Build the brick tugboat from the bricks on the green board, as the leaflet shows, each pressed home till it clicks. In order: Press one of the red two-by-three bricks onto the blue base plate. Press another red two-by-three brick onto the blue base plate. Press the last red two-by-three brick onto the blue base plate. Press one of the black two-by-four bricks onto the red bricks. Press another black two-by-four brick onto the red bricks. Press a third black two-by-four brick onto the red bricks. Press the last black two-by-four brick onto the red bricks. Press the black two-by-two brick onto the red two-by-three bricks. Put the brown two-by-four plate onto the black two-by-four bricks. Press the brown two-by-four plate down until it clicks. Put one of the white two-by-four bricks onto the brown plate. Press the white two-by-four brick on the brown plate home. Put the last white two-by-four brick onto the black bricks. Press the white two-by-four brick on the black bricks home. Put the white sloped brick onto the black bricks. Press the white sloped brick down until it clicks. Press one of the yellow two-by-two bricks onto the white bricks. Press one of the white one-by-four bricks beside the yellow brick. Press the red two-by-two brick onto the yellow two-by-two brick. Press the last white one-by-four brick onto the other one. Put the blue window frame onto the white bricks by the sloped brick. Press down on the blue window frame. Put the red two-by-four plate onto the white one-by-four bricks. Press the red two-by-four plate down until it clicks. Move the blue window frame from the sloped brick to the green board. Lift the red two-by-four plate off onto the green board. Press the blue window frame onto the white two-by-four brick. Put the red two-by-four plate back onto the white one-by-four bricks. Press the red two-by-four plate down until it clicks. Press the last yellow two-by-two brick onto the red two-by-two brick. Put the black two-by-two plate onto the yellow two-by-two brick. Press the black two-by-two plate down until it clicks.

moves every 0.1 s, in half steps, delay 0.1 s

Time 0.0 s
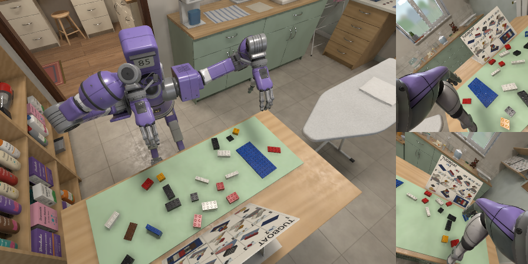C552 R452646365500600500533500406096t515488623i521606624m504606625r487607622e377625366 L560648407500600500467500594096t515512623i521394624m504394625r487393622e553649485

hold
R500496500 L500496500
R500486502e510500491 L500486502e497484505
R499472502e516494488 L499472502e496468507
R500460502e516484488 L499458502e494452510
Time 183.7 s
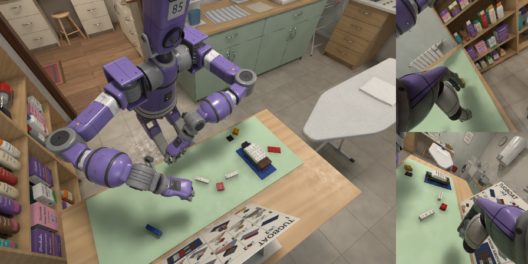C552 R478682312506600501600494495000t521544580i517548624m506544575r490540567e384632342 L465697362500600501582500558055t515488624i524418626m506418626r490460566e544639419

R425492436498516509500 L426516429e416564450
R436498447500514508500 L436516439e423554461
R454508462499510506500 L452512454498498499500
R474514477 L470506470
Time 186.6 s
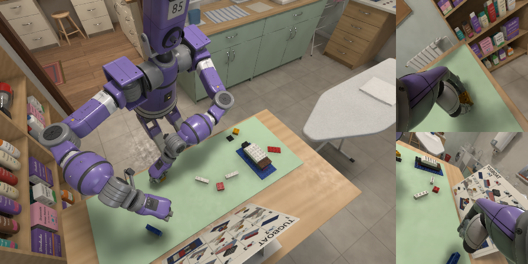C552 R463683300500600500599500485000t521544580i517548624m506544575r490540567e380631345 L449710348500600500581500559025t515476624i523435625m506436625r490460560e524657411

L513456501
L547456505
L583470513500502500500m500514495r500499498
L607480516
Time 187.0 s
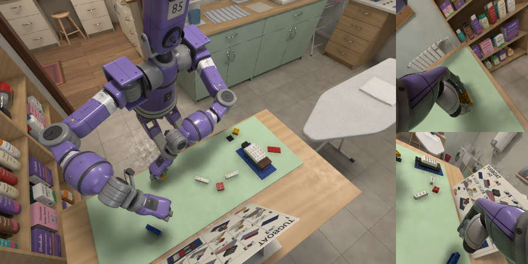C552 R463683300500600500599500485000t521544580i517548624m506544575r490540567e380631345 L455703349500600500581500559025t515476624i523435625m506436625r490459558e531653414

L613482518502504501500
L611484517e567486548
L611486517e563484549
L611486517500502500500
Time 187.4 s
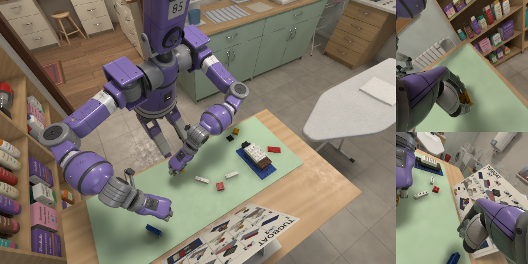C552 R463683300500600500599500485000t521544580i517548624m506544575r490540567e380631345 L481699353499600500582500557025t515476624i524436625m507436625r490458556e546651424

L613486516
L615484516502504500500
L615486518
L611486517
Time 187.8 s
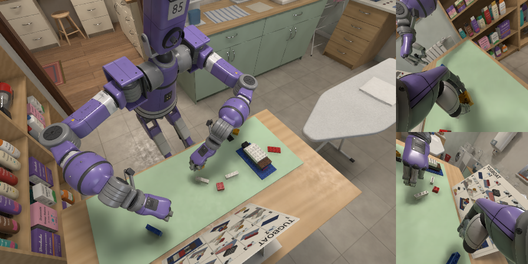C552 R463683300500600500599500485000t521544580i517548624m506544575r490540567e380631345 L501696356499600500583500555025t515476624i524436625m507436625r490458556e555650435

L611486517500502500500
L609484517e524484533
L611486517e521480530
L613484516501502498500
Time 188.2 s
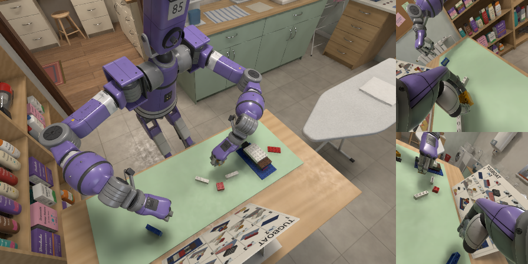C552 R463683300500600500599500485000t521544580i517548624m506544575r490540567e380631345 L524693360499600500584501554025t515476624i524436625m507436625r490458556e560647443

L613488516501504498500
L613486516
L611486517500502500500
L609484517500502500500
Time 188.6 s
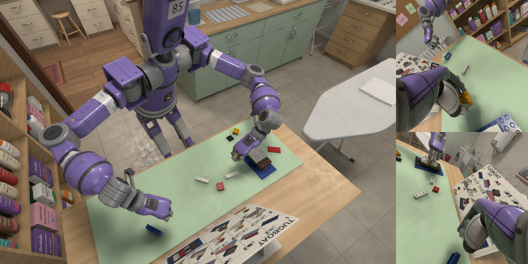C552 R463683300500600500599500485000t521544580i517548624m506544575r490540567e380631345 L547690363500600500585500553025t515476624i524436625m507436625r490458556e562645445

L600488515
L572504510502502500500
L543518506t502470490i498514496r500499500
L517518502
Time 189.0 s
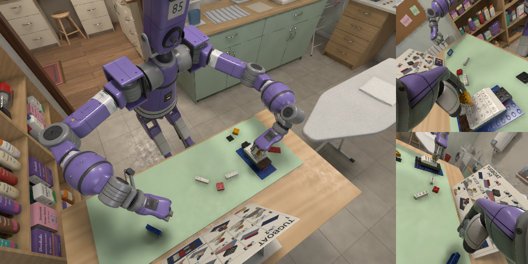C552 R463683300500600500599500485000t521544580i517548624m506544575r490540567e380631345 L565690366499600500586501552025t515476624i524436625m507436625r490458556e561643442

L506508501
L500502500500500498500
L500500500
hold
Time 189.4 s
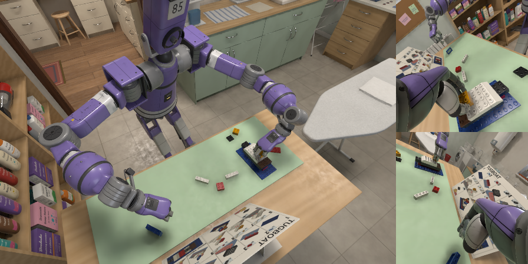C552 R463683300500600500599500485000t521544580i517548624m506544575r490540567e380631345 L566691366500600500586500551025t515476624i524435625m507435626r490457556e561643442

hold
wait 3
L504506501
L506510501500498500500
L506512501
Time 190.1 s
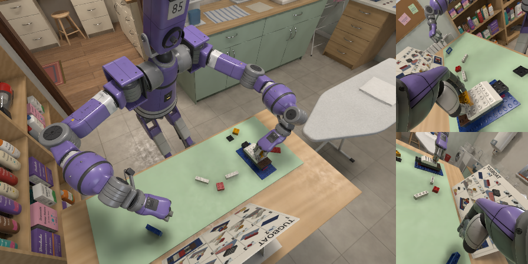C552 R463683300500600500599500485000t521544580i517548624m506544575r490540567e380631345 L567692366500600500586500552025t515476624i524435625m507435626r490457556e560644442

L502508500
L500506500
L498504499
L495502497
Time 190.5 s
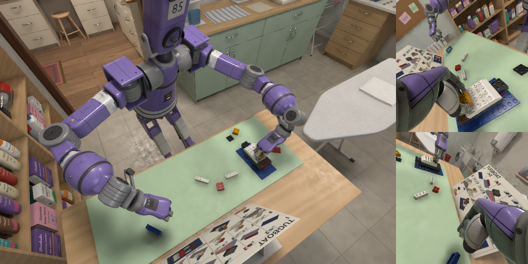C552 R463683300500600500599500485000t521544580i517548624m506544575r490540567e380631345 L567694366500600500585500552025t515476624i524435625m507435626r490457556e560644442

L493502496
L494502499
hold
L503500505
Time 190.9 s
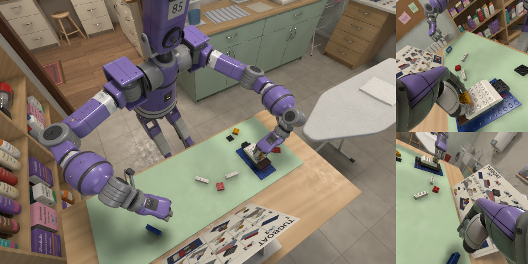C552 R463683300500600500599500485000t521544580i517548624m506544575r490540567e380631345 L566694366500600500585500552025t515476624i524435625m507435626r490457556e560645442

L507500504
hold
L500502498
L498508499
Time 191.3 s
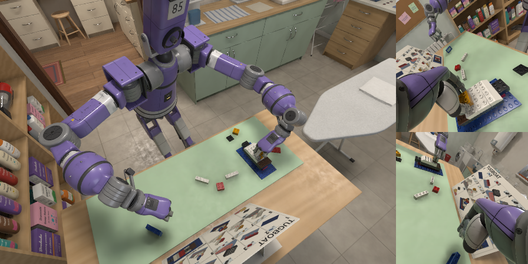C552 R463683300500600500599500485000t521544580i517548624m506544575r490540567e380631345 L567694366500600500585500552025t515476624i524435625m507435626r490457556e560645442

L500514498
R500500500 L500520500e500502500
L500524500
L500520500t504470490m498514494
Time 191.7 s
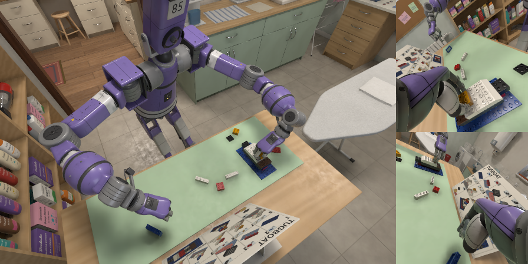C552 R463683301500600500599500485000t521544580i517548624m506544575r490540567e380631345 L567695366500600500585500552025t515476624i523436625m507436625r490457556e560644442

hold
L500512500
L500504500t503470490i498515495m500514494
hold
L502504500
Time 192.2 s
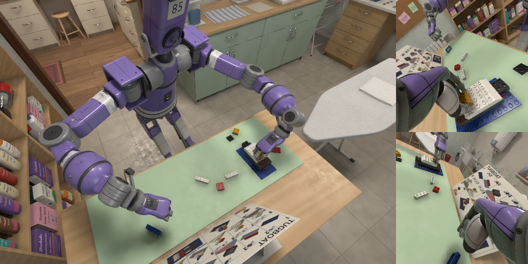C552 R463683300500600500599500485000t521544580i517548624m506544575r490540567e380631345 L567695366500600500585500552025t515476624i523436625m506436625r490457556e561644442

hold
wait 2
Rt500500502i499503501 L500504500
Rt499499515i498517504
Rt497483537i497537504
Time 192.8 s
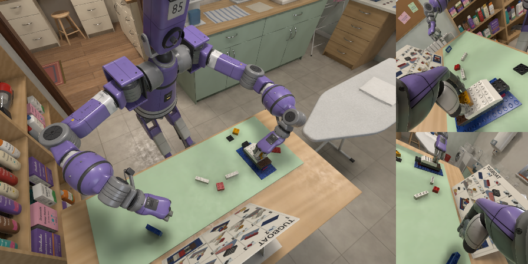C552 R463683300500600500599500485000t521544582i517550625m506544575r490540567e380631345 L567695366500600500585500552025t515476624i523436625m506436625r490457556e560644442

Rt495455540i499547499
Rt496449526i500535497
Rt498462507i501523495
Rt499482498
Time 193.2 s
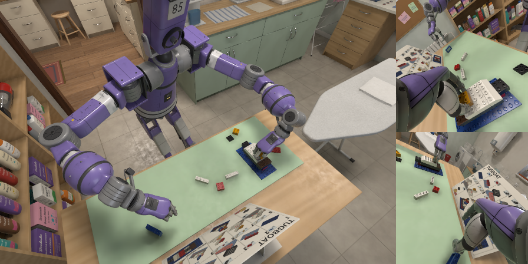C552 R463683300500600500599500485058t516499625i515599626m506544575r490540567e380631345 L567695366500600500585500552025t515476624i523436625m506436625r490457556e560644442

hold
hold
hold
hold
R514492509500498500500t500504501i500496500 Lt502485496i499507498m500507497
